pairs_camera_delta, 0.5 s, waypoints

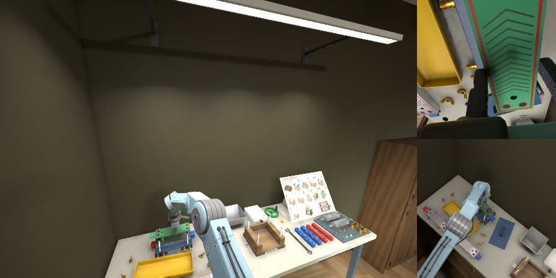R -183 516 783, 0 98 22, -29 -21 94, 55. Base. Camera 773, 0 -98 -21

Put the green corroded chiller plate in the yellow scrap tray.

position x=+0 y=-8 z=-14 rotation rx=-0.1 ry=+0.3 rz=+0.0 grip=-9 | base forward=+0 left=+0 turn_left=+0.0
